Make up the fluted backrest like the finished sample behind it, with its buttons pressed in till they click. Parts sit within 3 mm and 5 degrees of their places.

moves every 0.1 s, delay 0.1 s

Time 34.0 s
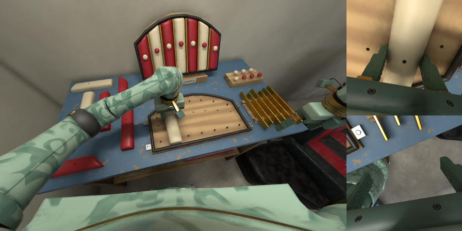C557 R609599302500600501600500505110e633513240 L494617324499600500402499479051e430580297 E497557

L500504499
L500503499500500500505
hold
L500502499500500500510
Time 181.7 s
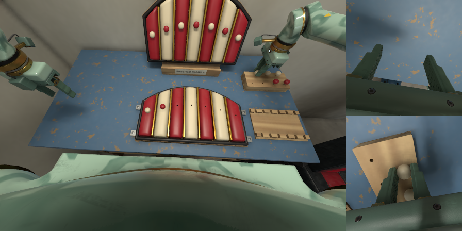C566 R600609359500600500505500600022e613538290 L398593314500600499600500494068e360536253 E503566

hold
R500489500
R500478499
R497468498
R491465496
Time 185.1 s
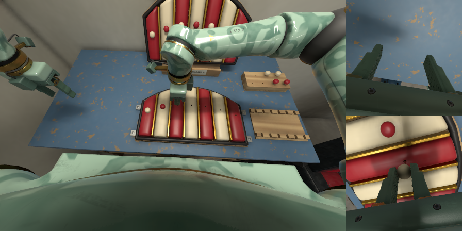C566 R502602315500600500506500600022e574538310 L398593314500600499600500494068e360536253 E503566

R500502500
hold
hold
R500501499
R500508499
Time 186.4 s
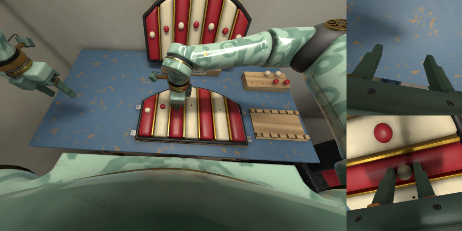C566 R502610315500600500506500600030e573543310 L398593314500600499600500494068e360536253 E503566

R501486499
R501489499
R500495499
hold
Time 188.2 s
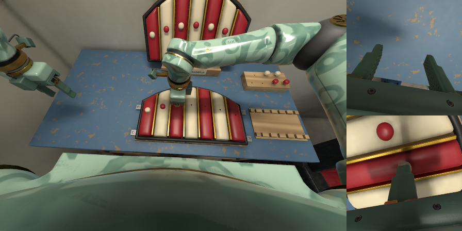C566 R502608316500600501506499600000e574541311 L398593315500600499600500494068e360536254 E503566

R505490501499500499536
R520480505500500500500
R539475509
R553483513
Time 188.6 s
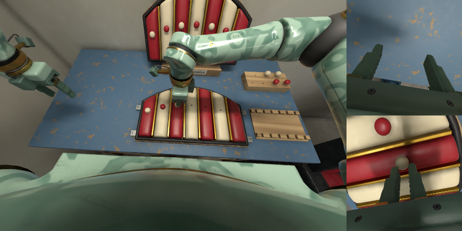C566 R504605316501600500506500600015e577538309 L398593314500600498600499494068e360536253 E503566

R559493516
R561498517e550497475
R561499516
R562500516
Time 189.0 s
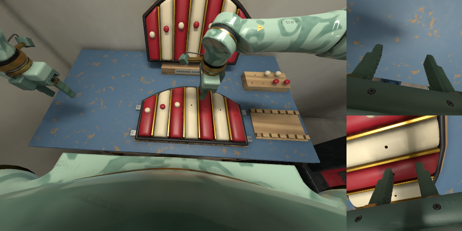C566 R530599322500600500506500600036e598534301 L398593314500600499600499494068e360536253 E503566

R561500516
R561500516
R561500516
R562499516
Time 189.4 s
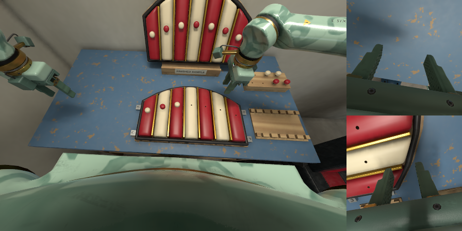C566 R555599329499600500506500600036e614532288 L398592314500600499600499494068e360536253 E503566

R562499516
R561500516
R561500516
R561500516
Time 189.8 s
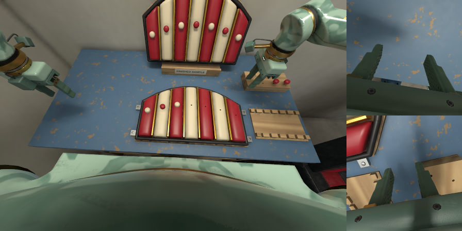C566 R582599336499600500506500600036e623532278 L398592314500600499600500494068e360536253 E503566

R561500516
R558502515
R553505514
R538510510
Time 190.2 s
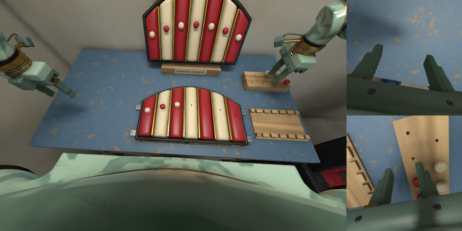C566 R607599343499600500506500600036e625532273 L398592314500600499600500494068e360536253 E503566

R521512506
R508509503
hold
R499500500500500499500
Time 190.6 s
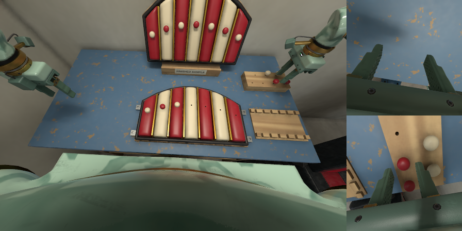C566 R618603346499600500506500600036e625534275 L398592314500600499600500494068e360536253 E503566

hold
R500500500
R499505499
R498511498501500500500
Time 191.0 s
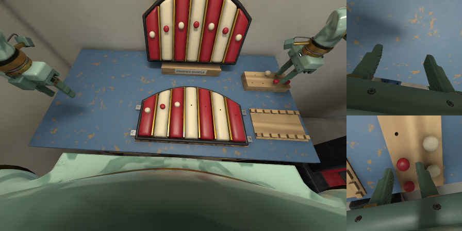C566 R618604346500600500506500600036e625534275 L398592314500600499600500494068e360536253 E503566

R499513498
R500511499
R500507500
hold
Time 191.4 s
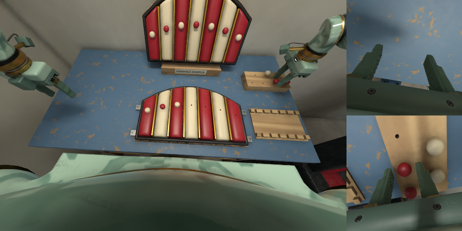C566 R618608345500600501506499600036e625536275 L398592314500600499600500494068e360536253 E503566

R499500499500500499500
R500499499500500499496
hold
hold
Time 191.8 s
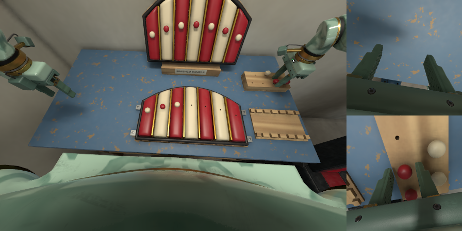C566 R618609345501600500506499600033e625537275 L398592314500600499600500494068e360536253 E503566

R500500500500500500468
hold
hold
hold
hold
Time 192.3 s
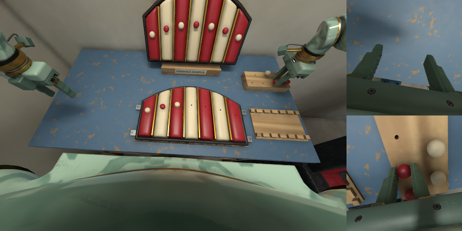C566 R618609345501600500506500600022e625537275 L398592314500600499600500494068e360536253 E503566

hold
R500489499
R499478499
R497469499
R491466498
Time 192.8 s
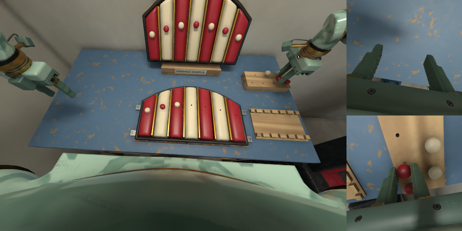C566 R617603345501600501506499600022e625535274 L398592314500600499600500494068e360536253 E503566

R474471493
R456479487
R445488483
R441495482e497494504
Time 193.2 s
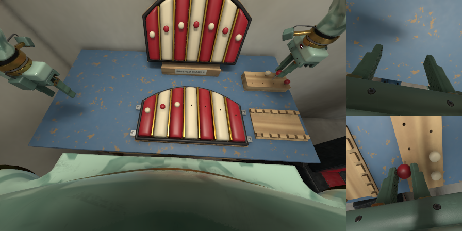C566 R604592341502600501506499600022e626530272 L398592314500600499600500494068e360536253 E503566

R439499482
R439500482
R439500482499500502500
R439500482
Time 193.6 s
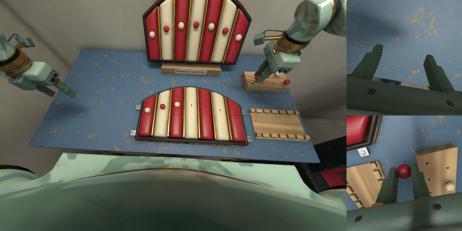C566 R579592334502600501506499600022e624529276 L398593314500600499600500494068e360536253 E503566

R439500482
R438500482
R438500481
R439501481
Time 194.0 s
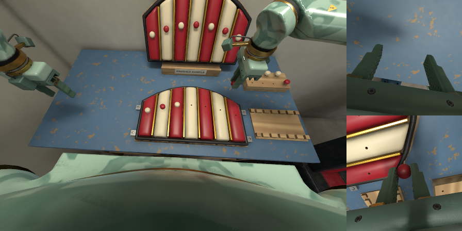C566 R554592327501600500506500600022e616529287 L398593314500600499600500494068e360536253 E503566

R439501481
R439502482
R442506483
R449510485
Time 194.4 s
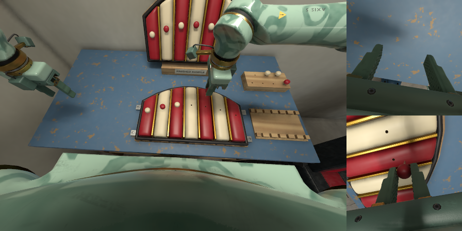C566 R532592320501600500506500600022e600530300 L398593314500600499600500494068e360536253 E503566

R466515489
R485518495
R496513498
hold
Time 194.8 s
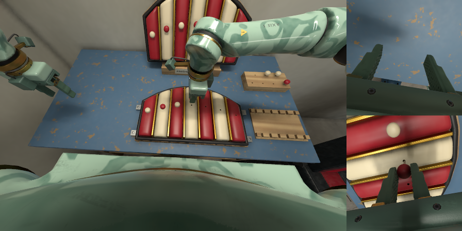C566 R517599316501600500506500600022e588535306 L398593314500600499600500494068e360536253 E503566

hold
hold
R502500499
R503501499
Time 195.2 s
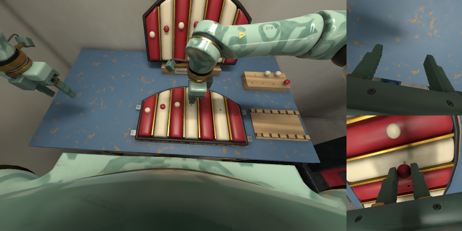C566 R517600316501600500506500600022e588536306 L398593314500600499600500494068e360536253 E503566

R504503499500500501500
R503504499
R501504499
R500504499
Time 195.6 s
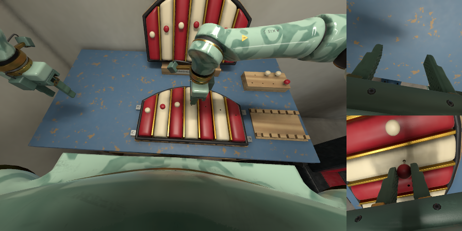C566 R518601315500600500506500600022e589537306 L398593314500600499600500494068e360536253 E503566

R500504500
R500502500
hold
hold
R500507499
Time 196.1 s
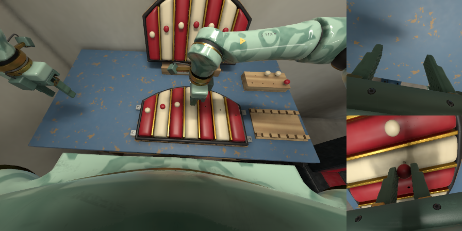C566 R518602316500600500506500600022e589538306 L398593314500600499600500494068e360536253 E503566

R500515500
R500518500
R500516499500500500510
R500509499500500500508
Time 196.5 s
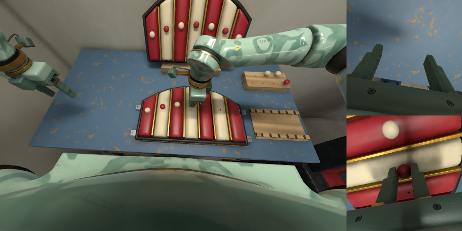C566 R518607316500600500506500600022e589540306 L398593314500600499600500494068e360536253 E503566

hold
hold
hold
R500493500
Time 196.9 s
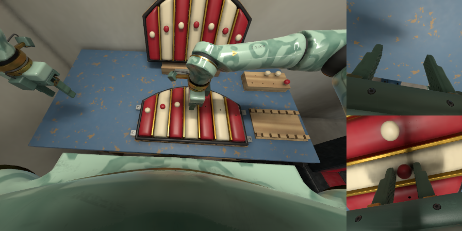C566 R518610316500600500506500600030e588542306 L398593314500600499600500494068e360536253 E503566

R500487500
R500488499
R501494499
hold
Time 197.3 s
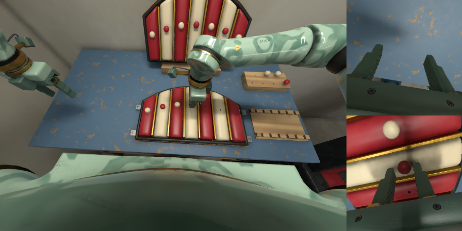C566 R518606315500600500506500600030e589540306 L398593314500600499600500494068e360536253 E503566

hold
R500500499500500500470
hold
hold
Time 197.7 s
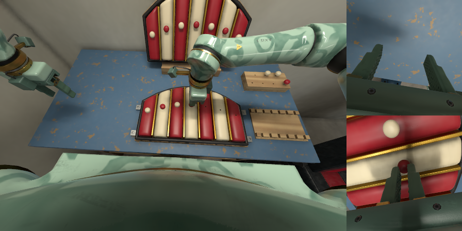C566 R518606315500600500506500600000e589539306 L398593314500600499600500494068e360536253 E503566

R500499500
R500500500
R500505500
R500510499
R500511499
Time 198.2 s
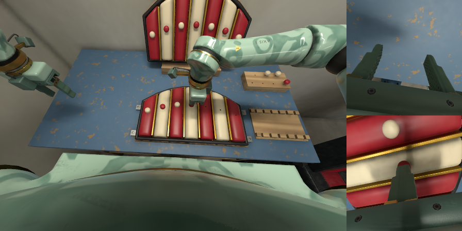C566 R518607316500600500506500600000e589540306 L398593314500600499600500494068e360536253 E503566

R500512499
hold
hold
hold
R500501499
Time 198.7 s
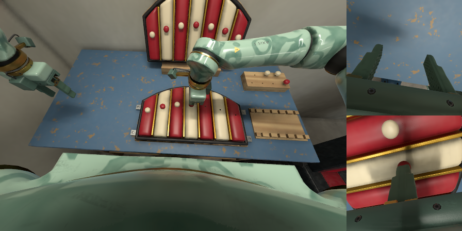C566 R518607316500600501506499600000e589540306 L398593314500600499600500494068e360536254 E503566

R503490501500500500536
R518480508500500500500
R535476515
R548484521
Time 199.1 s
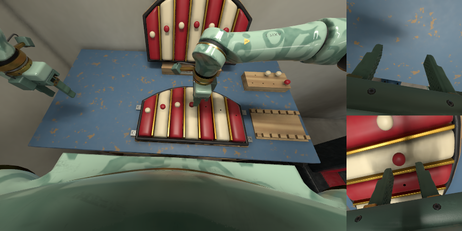C566 R523602318500600500506500600036e592537305 L398593314500600499600499494068e360536253 E503566

R554493525
R557498526
R557499526
R557499525
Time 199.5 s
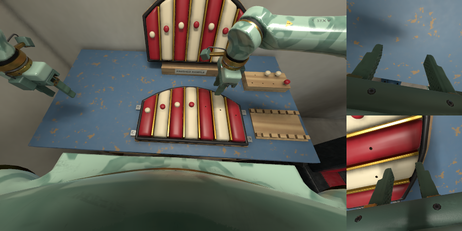C566 R546599328499600500506500600036e607533295 L398593314500600499600499494068e360536253 E503566

R557500525
R557500526
R557500526
R556499525
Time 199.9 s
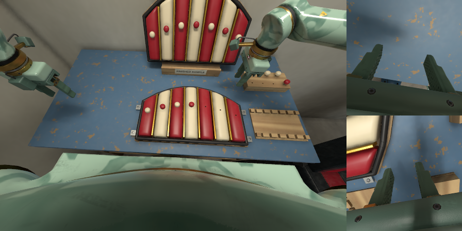C566 R570599339499600500506500600036e616532286 L398592314500600499600500494068e360536253 E503566

R556499525
R556500526
R556501526
R554503524
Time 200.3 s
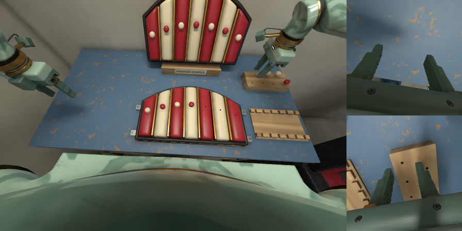C566 R594599350499600500506500600036e619532283 L398592314500600499600500494068e360536253 E503566

R549505522
R533510516
R519513509501500498500
R507509504
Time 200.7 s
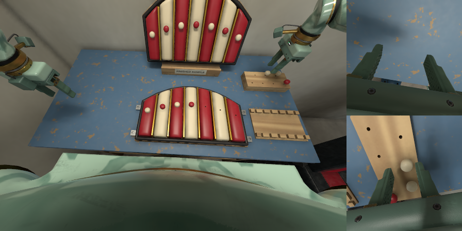C566 R611602358499600500506500600036e616534286 L398592314500600499600500494068e360536253 E503566

hold
R499500500
hold
R499501500
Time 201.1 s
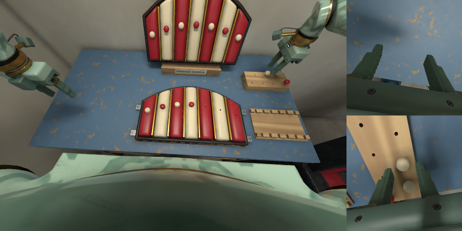C566 R613604359500600500506499600036e615535287 L398593314500600499600500494068e360536253 E503566

R499505499
R498510498
R499513498
R499512499
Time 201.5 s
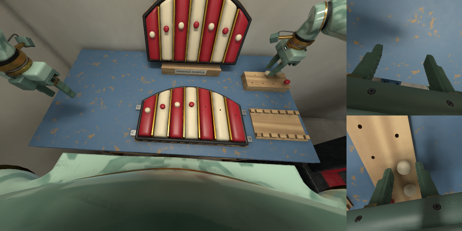C566 R612607358500600500506500600036e615536287 L398593314500600499600500494068e360536253 E503566

R500507499
hold
hold
R500499500499500500496
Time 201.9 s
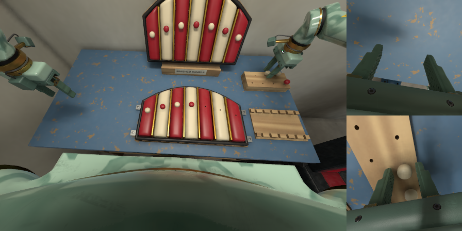C566 R612609358500600500506499600036e615538287 L398593314500600499600500494068e360536253 E503566

hold
hold
hold
R500500499501500500468
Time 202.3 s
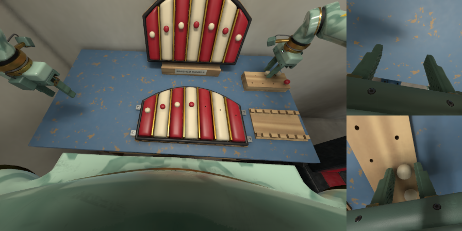C566 R612609358500600499506501600032e615538288 L398593314500600499600500494068e360536253 E503566

hold
hold
R500500500
hold
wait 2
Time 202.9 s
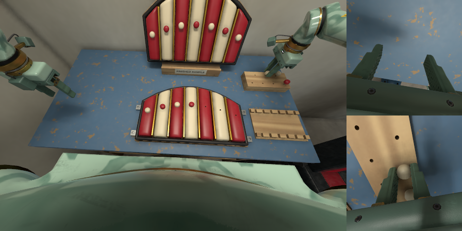C566 R612609358500600500506500600022e615538287 L398593314500600499600500494068e360536253 E503566

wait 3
R501490500
R500479500
R498469499
R492466495
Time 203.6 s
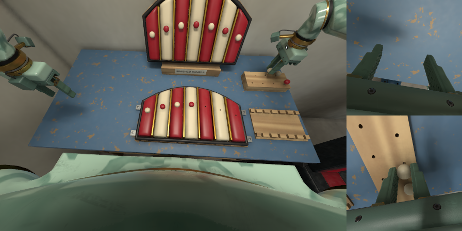C566 R612604358500600500506500600022e615536287 L398593314500600499600500494068e360536253 E503566

R477470486
R460478477
R450488472
R446495470499500501500
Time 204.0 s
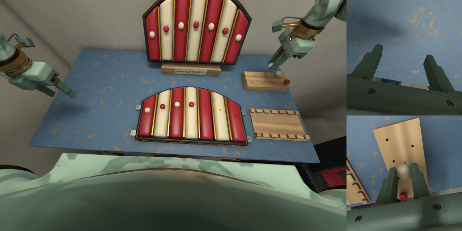C566 R603593353501600501506499600022e619529283 L398593314500600499600500494068e360536253 E503566

R444499469
R445500469
R444500469
R444501469
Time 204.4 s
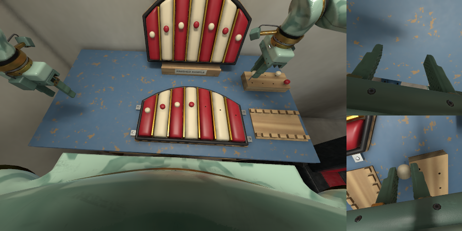C566 R577592339501600500506499600022e620529281 L398593314500600499600500494068e360536253 E503566

R444501469
R444500469
R444500469
R444502469
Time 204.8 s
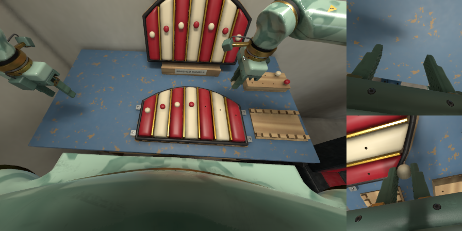C566 R554592326501600501506499600022e616529286 L398593314500600499600500494068e360536253 E503566

R448506471
R453510474
R469516482
R485518491
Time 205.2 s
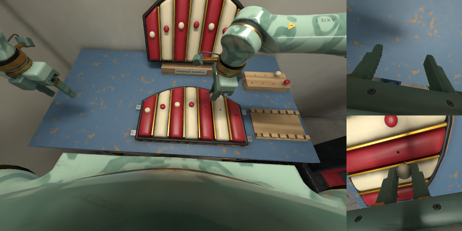C566 R534595315501600500506500600022e605531297 L398593314500600499600500494068e360536253 E503566

R496513497
hold
hold
hold
R501501498
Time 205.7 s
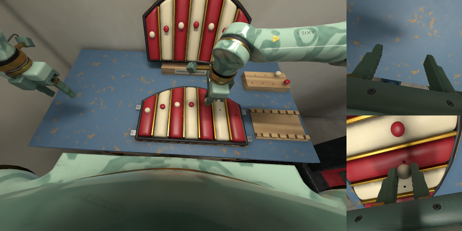C566 R532600314500600500506500600022e602535299 L398593314500600499600500494068e360536253 E503566

R503502497
R502503498
R501505499
R500512500
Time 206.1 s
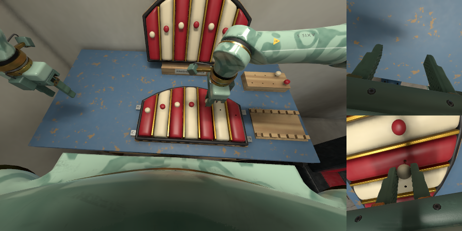C566 R532601313500600500506500600022e602536298 L398593314500600499600500494068e360536253 E503566

R501518500
R501519500
R500517500500500501510
R500511500501500500508
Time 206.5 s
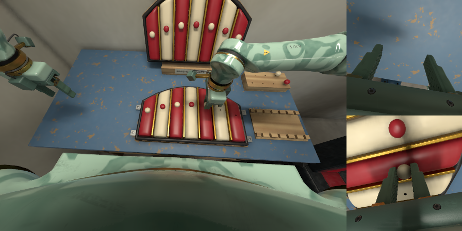C566 R533608313500600500506500600022e602539298 L398593314500600499600500494068e360536253 E503566

R500504500501500500500
R500500499
R500498499
R501492500
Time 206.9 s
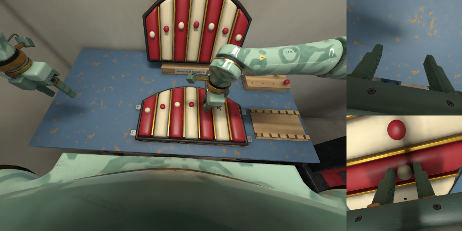C566 R533610313500600501506499600030e602541298 L398593314500600499600500494068e360536253 E503566

R501486500
R500489499
R500494499
hold
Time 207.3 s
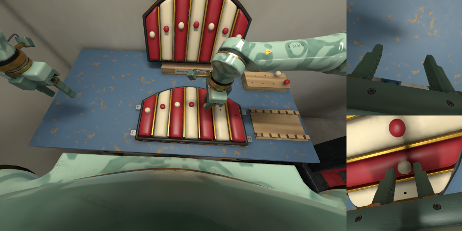C566 R533606313500600501506499600030e603539298 L398593314500600499600500494068e360536253 E503566

hold
R500500500500500500471
hold
hold
hold
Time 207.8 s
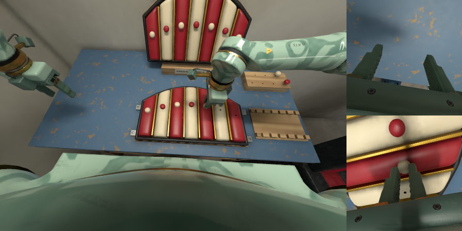C566 R533606314500600501506499600000e603539298 L398593314500600499600500494068e360536253 E503566

R500501499
R500505499
R500510499
R500511500
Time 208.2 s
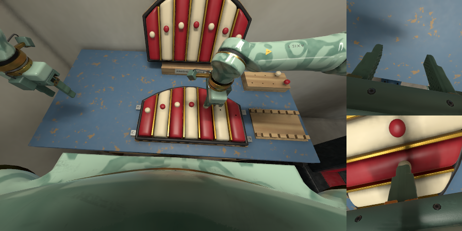C566 R533606314500600501506499600000e603539298 L398593314500600499600500494068e360536253 E503566

R500511500
hold
hold
hold
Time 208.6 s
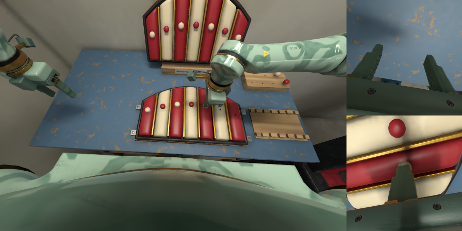C566 R533608314500600501506499600000e603540299 L398593315500600499600500494068e360536254 E503566

hold
R500501500
R504491501499500500536
R519480506
R536476511
